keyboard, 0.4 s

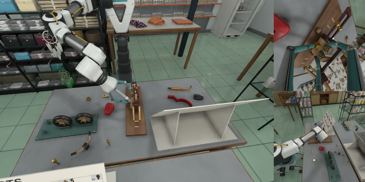R -40 529 476, 59 80 11, 79 -60 14, 64, tips 0 -27 200, 36 23 199, -42 19 199. Base. Camera 1411, 0 69 72, 100 0 0

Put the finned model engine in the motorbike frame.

> a4 r1 w2 i1 l4 x1 index 1 -3 1
